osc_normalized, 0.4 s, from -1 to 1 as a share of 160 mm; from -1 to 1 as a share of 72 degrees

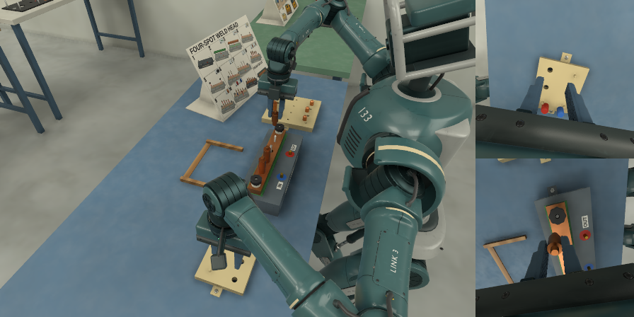R 366 -102 162, -1 -1 -100, -100 0 1, 21. L 329 402 121, 0 1 -100, 100 1 0, 35. Base. Camera 184 723 736, 26 -69 -68, -94 -35 -1

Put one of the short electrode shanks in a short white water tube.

[-0.073, 0.404, -0.050, 0.004, -0.002, -0.001, 1.00, 0.000, 0.000, 0.000, 0.000, 0.000, 0.000, 0.36, 0.000, 0.000, 0.000]
